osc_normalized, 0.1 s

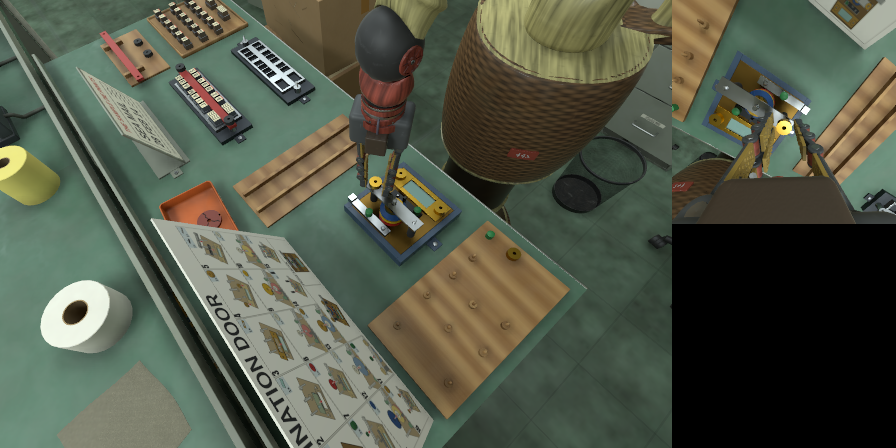R 404 -308 97, 0 0 -100, -1 -100 0, 32. Base. Camera 784 -268 635, -44 -15 -88, -24 97 -4

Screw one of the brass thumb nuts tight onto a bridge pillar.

[-0.005, -0.003, 0.002, 0.003, 0.007, 0.311, 0.51, 0.000, 0.000, 0.000]
